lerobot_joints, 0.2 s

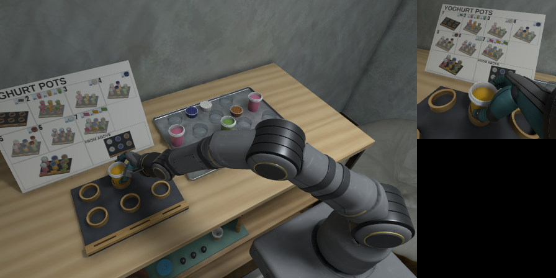R joints -51 53 -14 85 17 -11 49, 540 412 57, 13 60 -79, 99 -12 8, 42, tips 13 13 104, 18 68 105, 3 67 105. Torso joints 540. Base. Camera 6 434 738, 58 -36 -73, -48 -88 5
{"j1.pos": -51.4, "j2.pos": 53.1, "j3.pos": -14.4, "j4.pos": 85.5, "j5.pos": 17.3, "j6.pos": -10.7, "j7.pos": 48.5, "grip.pos": 52, "thumb_x.pos": 12.8, "thumb_y.pos": 13.3, "thumb_z.pos": 104.5, "index_x.pos": 18.0, "index_y.pos": 68.2, "index_z.pos": 105.0, "middle_x.pos": 3.0, "middle_y.pos": 66.5, "middle_z.pos": 105.1, "t1.pos": 540.0, "forward.pos": 0.0, "left.pos": 0.0, "turn_left.pos": 0.0}

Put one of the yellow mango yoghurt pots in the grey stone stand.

{"j1.pos": -51.4, "j2.pos": 53.2, "j3.pos": -14.5, "j4.pos": 85.5, "j5.pos": 17.3, "j6.pos": -10.7, "j7.pos": 48.5, "grip.pos": 33, "thumb_x.pos": 12.5, "thumb_y.pos": 17.8, "thumb_z.pos": 104.0, "index_x.pos": 17.5, "index_y.pos": 65.3, "index_z.pos": 105.0, "middle_x.pos": 3.5, "middle_y.pos": 64.0, "middle_z.pos": 105.1, "t1.pos": 540.0, "forward.pos": 0.1, "left.pos": -0.1, "turn_left.pos": 0.0}
